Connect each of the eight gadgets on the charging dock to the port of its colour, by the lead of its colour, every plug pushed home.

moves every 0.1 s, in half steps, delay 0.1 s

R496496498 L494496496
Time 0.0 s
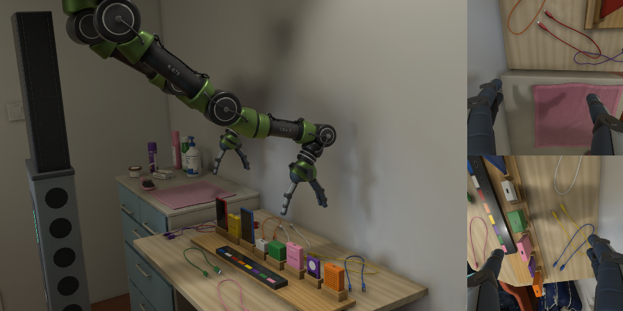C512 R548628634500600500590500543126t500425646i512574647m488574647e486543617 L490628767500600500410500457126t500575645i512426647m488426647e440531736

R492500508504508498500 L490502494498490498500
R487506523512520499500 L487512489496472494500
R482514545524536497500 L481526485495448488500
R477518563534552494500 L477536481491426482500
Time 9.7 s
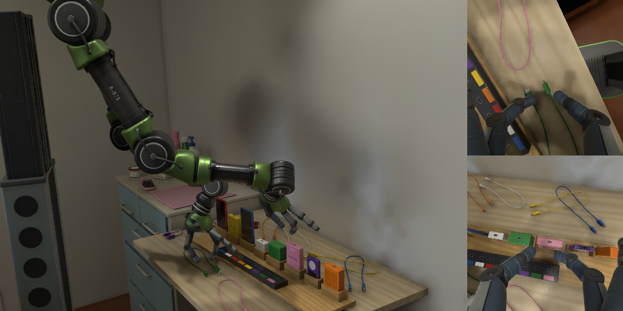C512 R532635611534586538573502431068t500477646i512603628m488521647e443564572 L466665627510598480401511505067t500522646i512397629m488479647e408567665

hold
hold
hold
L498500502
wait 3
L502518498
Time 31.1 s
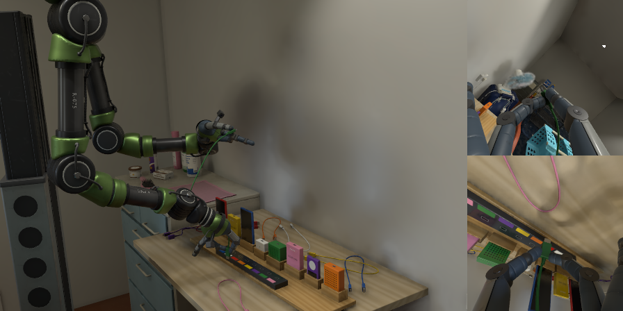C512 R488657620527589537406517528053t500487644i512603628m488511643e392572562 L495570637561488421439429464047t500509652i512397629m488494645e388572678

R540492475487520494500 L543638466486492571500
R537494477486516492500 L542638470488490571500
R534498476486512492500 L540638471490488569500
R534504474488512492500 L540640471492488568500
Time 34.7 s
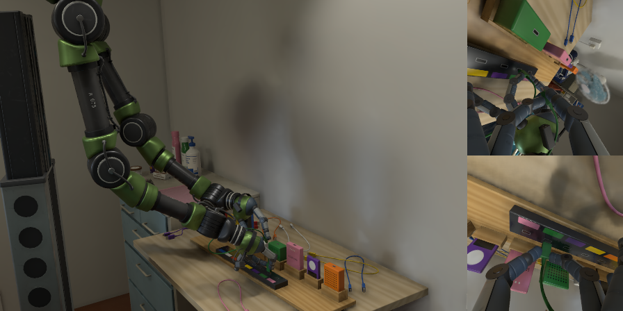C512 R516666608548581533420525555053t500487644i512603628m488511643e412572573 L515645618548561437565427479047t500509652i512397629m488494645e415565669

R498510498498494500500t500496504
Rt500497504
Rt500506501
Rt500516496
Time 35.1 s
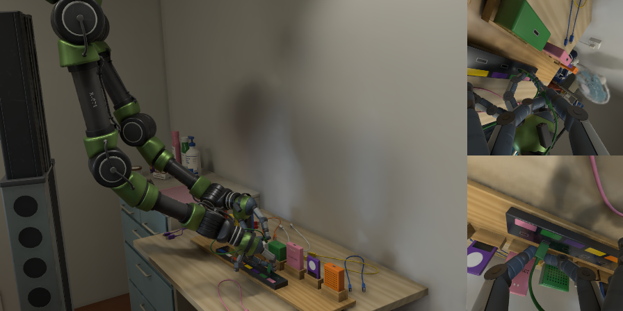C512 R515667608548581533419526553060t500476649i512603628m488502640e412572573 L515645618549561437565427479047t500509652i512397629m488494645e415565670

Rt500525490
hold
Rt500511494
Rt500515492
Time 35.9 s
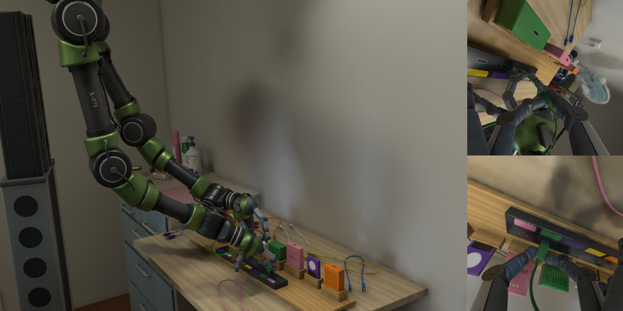C512 R515667608547581533419525553056t500481645i512603628m488506641e413572573 L515645618548561437565427479047t500509652i512397629m488494645e415565670

R493502495500500500500
R493506495500496500500
R495510497
R493514497498502502500
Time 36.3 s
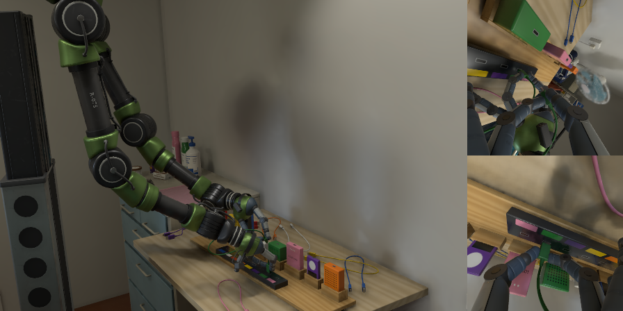C512 R516667608547581534419526552054t500484644i512603628m488509642e412572573 L515645618548561437565427479047t500509652i512397629m488494645e415565669

R489516498498508502500
R491518497498504502500
R495518497498498502500
R495516497
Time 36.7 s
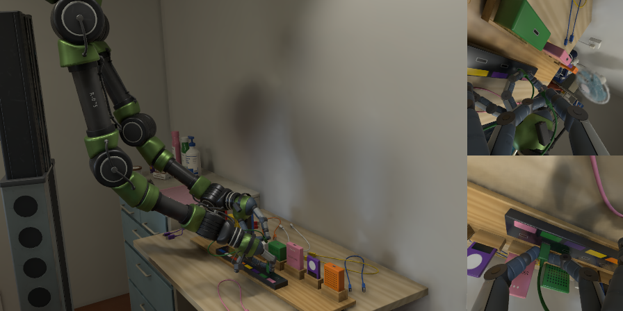C512 R515668608548581533419526554054t500484644i512603628m488509642e414572574 L515645618548561437565427479047t500509652i512397629m488494645e415565669

R493510497498500502500
R491504495
R491496497
hold
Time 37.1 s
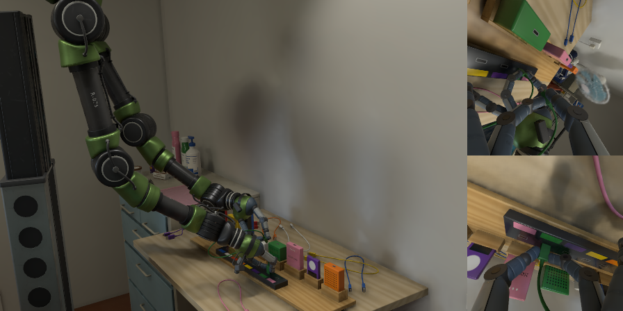C512 R515669608547581534419525553054t500485644i512603628m488509642e413572574 L515645618548561437565427479047t500509652i512397629m488494645e415565669

hold
hold
hold
Rt500495500m500498498
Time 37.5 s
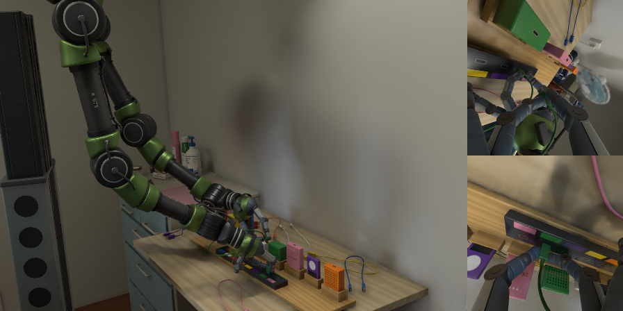C512 R515668608547582533419525553054t500485644i512603628m488509642e413572573 L515645618548561437565427479047t500509652i512397629m488494645e414565670

Rt500492500m500512499
Rt500491500m500510498
R498498498t500494499m500511497
Rt500500501m500510503
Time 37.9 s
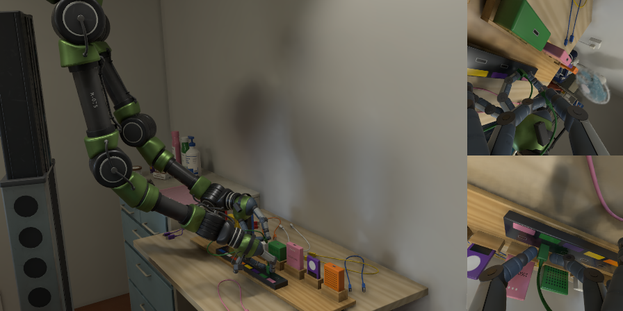C512 R515668608547582533419525553066t500477644i512603628m488517640e412572573 L515645618548561437565427479047t500509652i512397629m488494645e414565670

Rt500503501m500504505
Rt500504501m500499504
Rm500498503
Rm500499502
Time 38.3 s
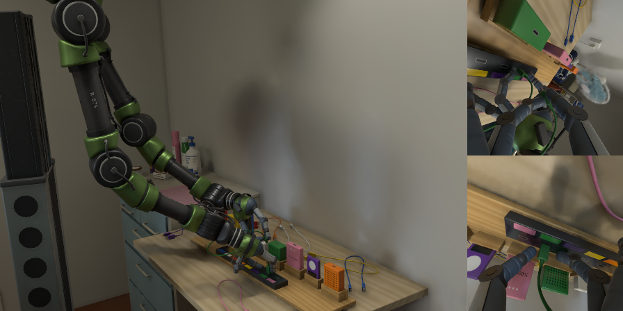C512 R515668608547582533419525553067t500479645i512603628m488522644e413572573 L515645618548561437565427479047t500509652i512397629m488494645e414565670

Rm500500502
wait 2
R488492480500504498500 L498498498
R476484457498508498500 L495496497502502498500
R460474424498518498500 L493494493501504496500
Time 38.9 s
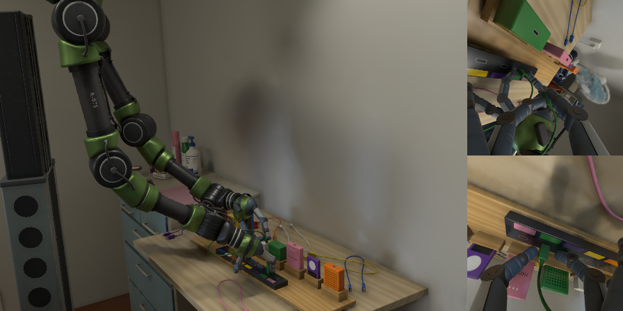C512 R514668606548582533420525554066t500480645i512603628m488522646e410572572 L515645618548561437565427479047t500509652i512397629m488494645e414565669

R450466401496526499500 L488492492501506494500
R440458389496532499500 L486492490497504494500
R435446398498532498500 L484494491493504497500
R442428435502526500500 L486496492488500502500
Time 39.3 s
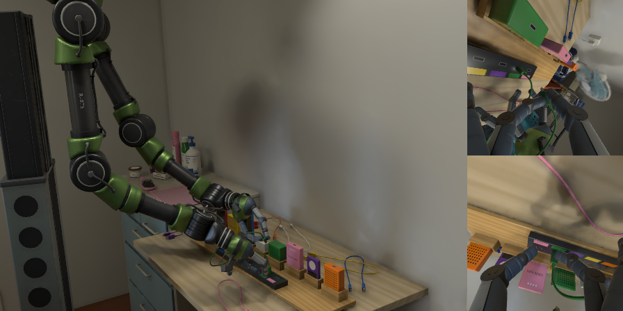C512 R506662589552582524428527565066t500480645i512603628m488522646e393572567 L513644616549559436562425478047t500509652i512397629m488494645e413566669

R452412480511520502500 L488498492481496507500
R471406533519510507500 L488502492478492514500
R484410572528500511500 L488506490479490518500
R492416583537498514500 L483508485481492520500
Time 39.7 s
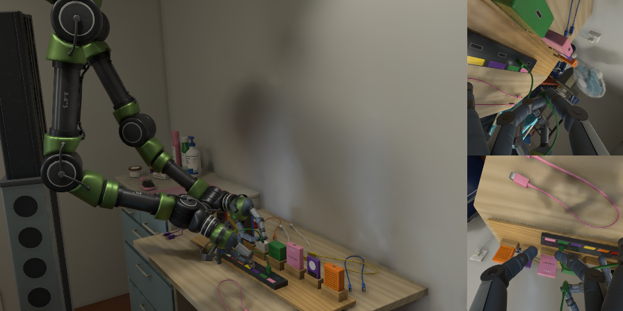C512 R499648587553582524436520574066t500480645i512603628m488522646e382570563 L511644614547554431566426487047t500509652i512397629m488494645e415565669

R492426572541500513500 L478508479481494520500
R501454553534504510500 L477504482483496517500
R510482535525504504500 L480500489488498514500
R514500520 L487498496493500507500
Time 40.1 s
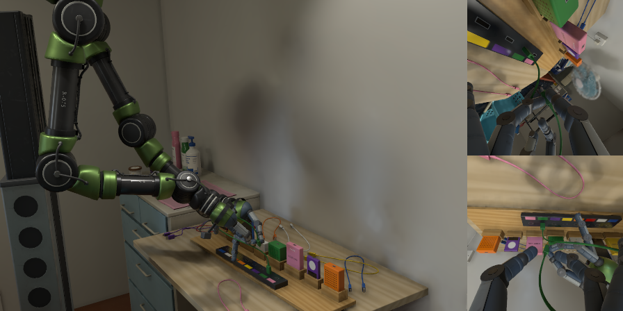C512 R498637599547578540435500576066t500480645i512603628m488522646e382570562 L508646611544552427574433497047t500509652i512397629m488494645e413566668

L492498499
hold
hold
hold
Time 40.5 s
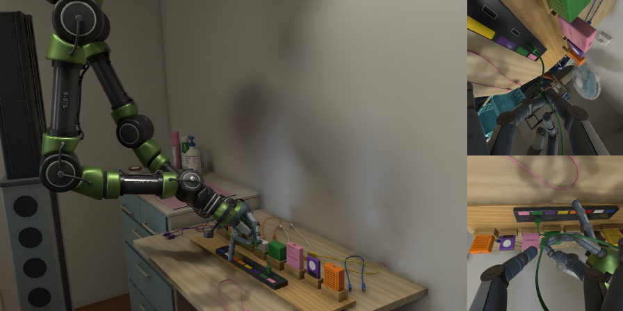C512 R500637600548577543436497577066t500480645i512603628m488522646e383570563 L507646611542551425576435498047t500509652i512397629m488494645e412566668

R507510505501498496500
R518522509503496493500
R524530512505494491500
R525530514505494491500
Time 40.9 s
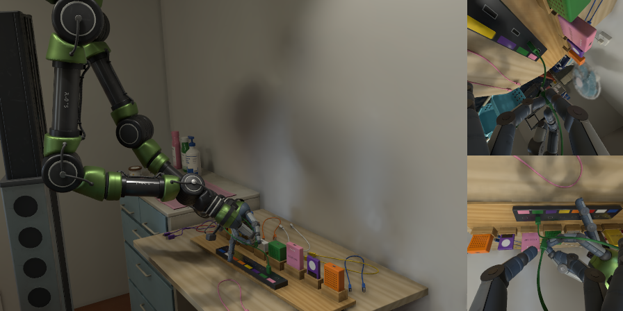C512 R502640602549575545434498575066t500480645i512603628m488522646e386571564 L507646611543551425576435498047t500509652i512397629m488494645e412566668

R523526514
R519522515
hold
R505506505
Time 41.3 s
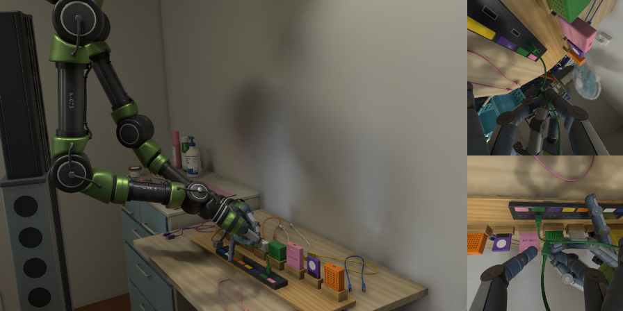C512 R506644604550573547433498574066t500480645i512604628m488522646e390572565 L507646611543551426576435498047t500509652i512397629m488493645e412566668

hold
hold
hold
Rt500508500m500484497
Rm500477491
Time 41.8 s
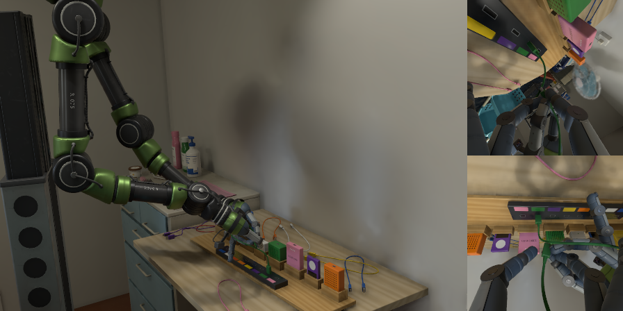C512 R506645604550573547433498574065t500480645i512604628m488521646e391572565 L507646611543551425576435498046t500508652i512397629m488493645e412566668

Rm500478490
Rm500478489
Rt500505500m500478489
Rt500507499
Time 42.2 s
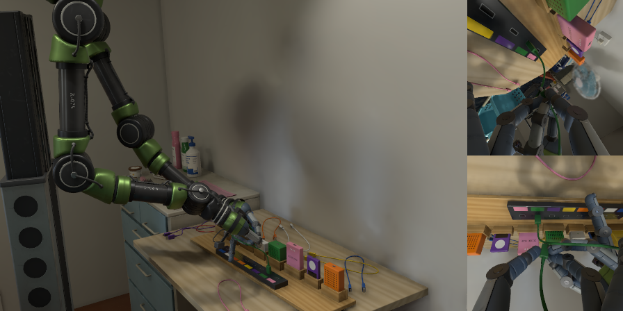C512 R506645604550573547433498574056t500485646i512604628m488513644e391572565 L508645610543551425576435498047t500508652i512397629m488493645e413566668

Rt500509499m500479489 Lm500508495
Rt500510497 Lm500512492
Rt500511496 Lm500515491
Rt500510495 Lm500519489
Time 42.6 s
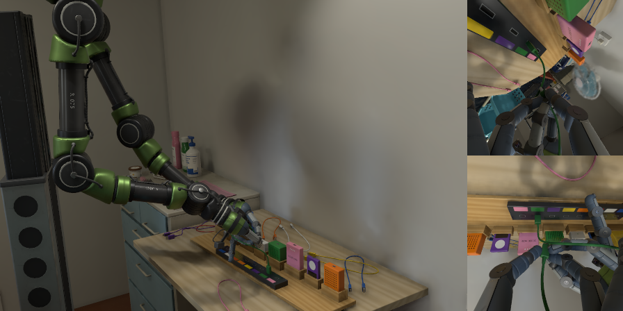C512 R506645604550573547433498574053t500488647i512604628m488512644e390572565 L508645610543551426576435498047t500509652i512397629m488492645e413566668

Rt500509494 Lm500521488
Rt500508494 Lm500510495
Rt500506494 Lm500506498
Rt500505496 Lm500505499
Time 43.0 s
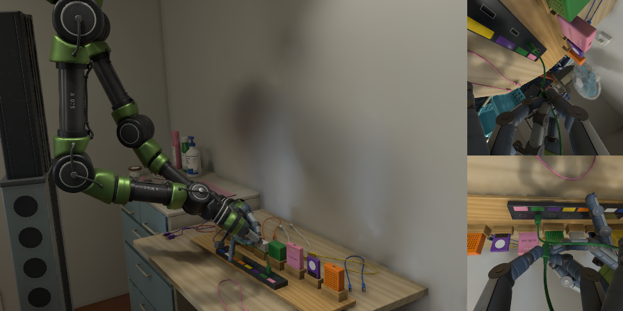C512 R506645604550573547433498574052t500489644i512604628m488512643e391572565 L507646610543551426576435498048t500510652i512397629m488493644e413566668

Rt500498497m500501501 Lm500505499
Rt500493498m500510503 Lm500508497
Rt500489499m500509503 Lm500511495
Rt500490502 Lm500508496
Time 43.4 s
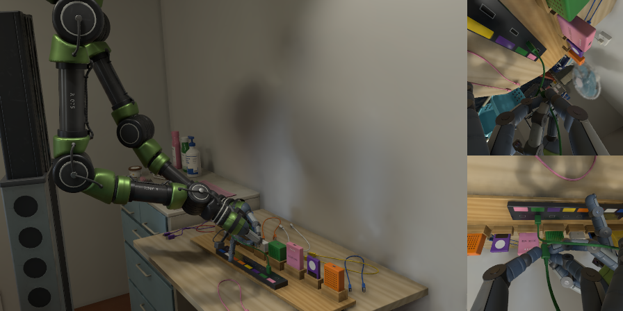C512 R506645604550573547433498574059t500484641i512604628m488517645e390572565 L507646611543551425576435498046t500507652i512397629m488492646e412566668

R498498502t500497503 Lt500491498m500507497
Rt500501503 Lt500489497m500506497
Lt500488497m500508496
Rt500501501 Lt500488497m500514493
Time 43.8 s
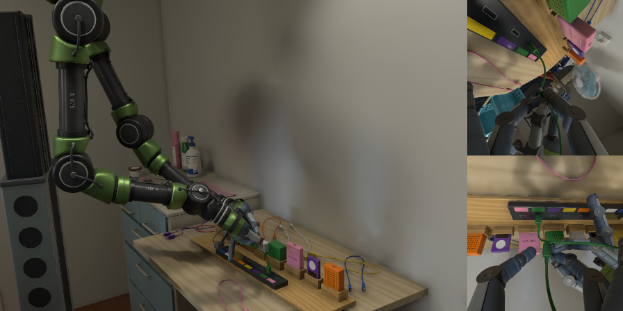C512 R506645604550573547433498574066t500479644i512604628m488519646e390572565 L507645611543551425576435498045t500505652i512397629m488490646e412566668

Lt500488497m500521489
Lt500487496m500522488
Lt500486496
Lm500521489
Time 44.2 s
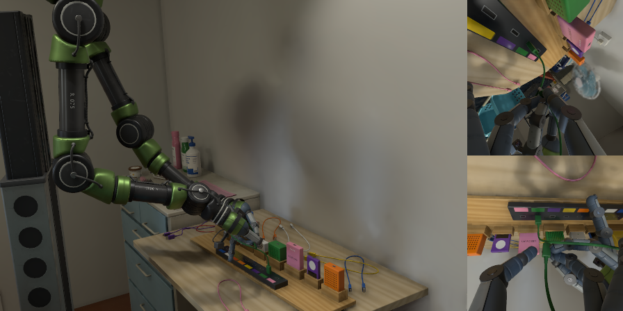C512 R506645604550573547433498574065t500479645i512604628m488519646e390572565 L507645611543551425576435498044t500505653i512397629m488490646e412566668

hold
hold
R500500502
R501502504
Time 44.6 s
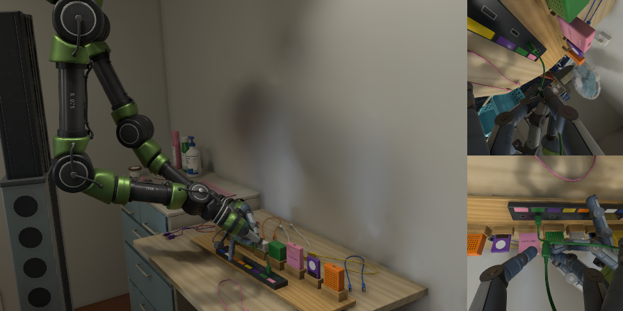C512 R506645604550573547433498574065t500479645i512604628m488519646e390572565 L507645611543551425576435498044t500505654i512397629m488490646e412566668

hold
hold
R500500502
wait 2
Rt500509500m500482495
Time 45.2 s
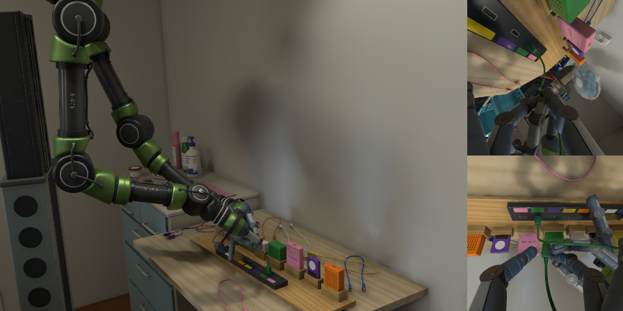C512 R506645604550573547433498574065t500479645i512604628m488519646e391572565 L507646611543551425576435498044t500505654i512397629m488490646e412566668

Rm500478490
Rm500478490
Rt500504500m500478489
Rt500507500
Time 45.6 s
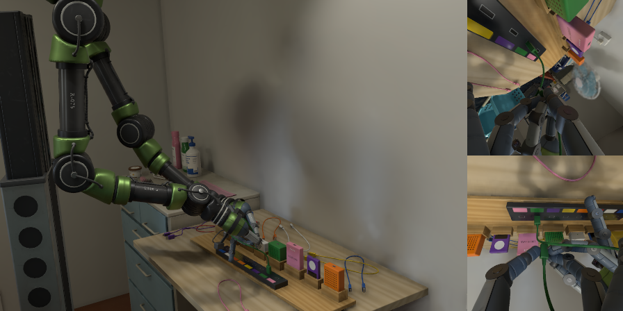C512 R506645604550573547433498574057t500485646i512604628m488514644e391572565 L508645611543551426576435498045t500505654i512397629m488490646e413566668

Rt500509499
Rt500512497
Rt500513495m500479489
Rt500514494
